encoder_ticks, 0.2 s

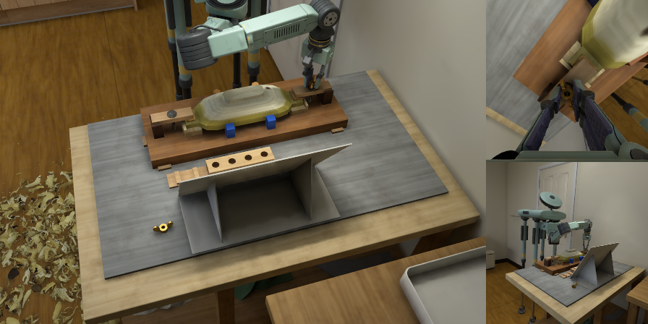R joints 34 112 -68 126 -59 93 145, 499 204 139, 0 0 -100, -74 -67 0, 20. Torso joints 580. Base. Camera 1520 -328 1120, -60 18 -78, 28 96 1
2433,3325,1272,3483,1375,3107,3701,20,580,0,0,2048

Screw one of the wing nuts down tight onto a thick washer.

2415,3288,1289,3481,1358,3144,3556,60,580,0,0,2048
